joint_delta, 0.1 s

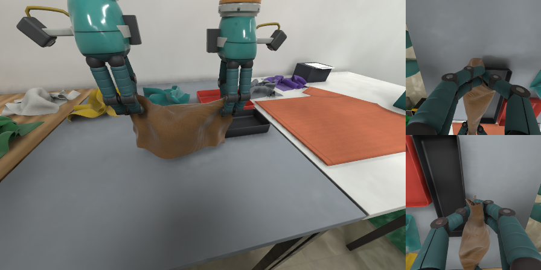R joints 76 48 -62 101 -99 93 68, 451 -127 109, -1 0 -100, -100 1 1, 0, tips 0 -8 145, 12 7 146, -12 10 146. L joints 97 43 -86 99 -86 78 75, 441 57 123, 0 0 -100, 100 0 0, 0, tips 0 24 143, 12 11 141, -12 10 141. Torso joints 481. Base. Head -12 38. Camera 193 -18 248, 77 -16 -61, -21 -98 0

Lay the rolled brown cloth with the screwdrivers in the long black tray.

R500501501500500500500500t500521488i500483492m500485492 L500500500500500500500501t500491497i500504498m500505497 B500496499
